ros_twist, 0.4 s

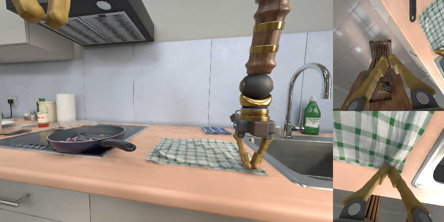R 266 -472 925, -1 0 -100, -80 -60 0, 2. L 363 -63 1193, 9 -11 -99, 21 -97 12, 3. Camera 157 -61 1098, 74 -66 -9, -67 -75 1

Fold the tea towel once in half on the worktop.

right_twist: {linear: {x: -0.002, y: 0.004, z: -0.004}, angular: {x: 0.00, y: 0.00, z: 0.00}}
right_gripper: {position: 0.000}
left_twist: {linear: {x: 0.000, y: 0.000, z: 0.000}, angular: {x: 0.00, y: 0.00, z: 0.00}}
left_gripper: {position: 0.007}
